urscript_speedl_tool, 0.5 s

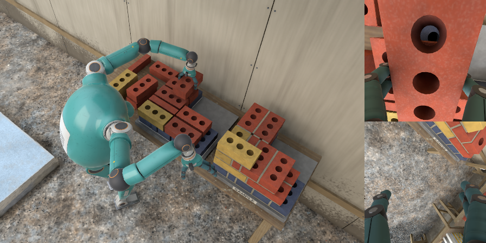R 119 1238 620, 34 93 -12, 94 -35 0, 126, tips 0 -75 146, 12 74 147, -12 74 147. L 89 1472 1406, -6 100 4, 82 7 -57, 96, tips 0 61 146, 12 -52 147, -12 -52 147. Base. Camera 1704, 3 80 59, 100 -4 0

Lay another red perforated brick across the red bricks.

speedl(in_tool([0.000, 0.000, 0.000, 0.00, 0.00, 0.00]), a=5) # right
rq_move(0) # right
set_thumb([0.000, 0.000, 0.000]) # right
set_index([0.000, 0.000, 0.000]) # right
set_middle([0.000, 0.000, 0.000]) # right
speedl(in_tool([-0.007, 0.017, 0.007, 0.01, 0.01, 0.09]), a=5) # left
rq_move(90) # left
set_thumb([0.000, 0.000, 0.000]) # left
set_index([0.000, 0.000, 0.000]) # left
set_middle([0.000, 0.000, 0.000]) # left
set_base([0.000, 0.000, 0.000])
